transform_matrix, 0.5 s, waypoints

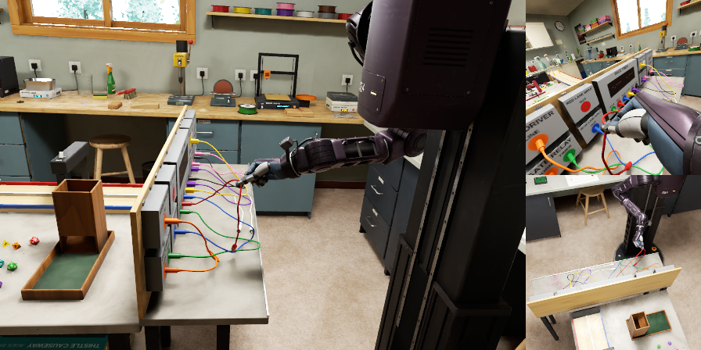R 325 -203 235, 75 28 -60, 34 -94 0, 0, tips 22 41 104, 15 39 104, 5 37 57, -8 34 51, -18 34 46. Base. Camera 355 652 611, -9 -92 -38, -100 7 6
matrix: 0.567 0.342 0.749 0.325 0.203 -0.940 0.276 -0.203 0.798 -0.004 -0.602 0.235; gripper: 0.000; thumb: 0.022 0.041 0.104; index: 0.015 0.039 0.104; middle: 0.005 0.037 0.057; ring: -0.008 0.034 0.051; little: -0.018 0.034 0.046
base: 0.000 0.000 0.000

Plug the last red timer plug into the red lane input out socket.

matrix: 0.570 0.344 0.746 0.325 0.205 -0.939 0.277 -0.197 0.796 -0.005 -0.606 0.225; thumb: 0.014 0.046 0.102; index: 0.015 0.035 0.103; middle: 0.005 0.037 0.058
